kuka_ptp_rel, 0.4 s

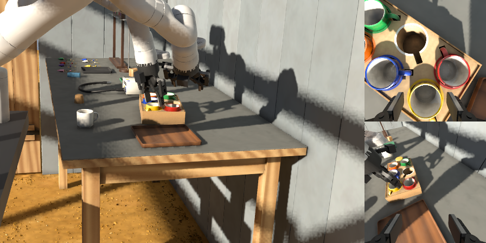R joints -26 52 -50 76 -13 43 71, 690 -119 184, 24 73 -64, 92 -38 -9, 72. L joints 44 45 31 78 -12 52 -47, 624 112 78, 23 13 -97, 51 -86 0, 67. Camera 347 -1595 502, 21 94 -28, 98 -20 5

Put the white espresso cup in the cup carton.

L: PTP_REL {A1 6.51, A2 -6.86, A3 2.00, A4 5.34, A5 2.90, A6 2.19, A7 -4.09}
